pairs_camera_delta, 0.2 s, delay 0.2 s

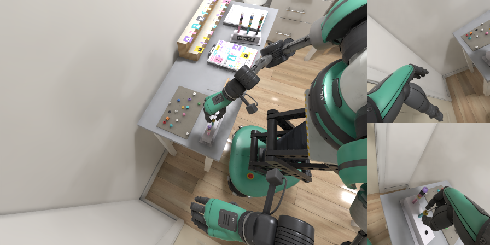R 125 -13 683, 11 48 87, -97 23 0, 8, tips 15 30 124, 16 61 126, 6 44 66, -10 41 59, -21 41 53. L 93 236 458, 10 39 92, 97 16 -17, 96, tips 15 12 123, 21 -106 124, 4 -106 125, -13 -107 122, -28 -104 102. Base. Camera 1537, -10 -39 -92

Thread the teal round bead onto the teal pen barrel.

R: position x=-2 y=-9 z=-19 grip=+4 thumb thumb_x=+0 thumb_y=-2 thumb_z=+0 index index_x=-1 index_y=+5 index_z=+0 middle middle_x=+0 middle_y=+0 middle_z=+2 ring ring_x=+0 ring_y=+0 ring_z=+2 little little_x=+1 little_y=-2 little_z=+4 | L: position x=+0 y=+0 z=+0 | base forward=+0 left=+0 turn_left=+0.0
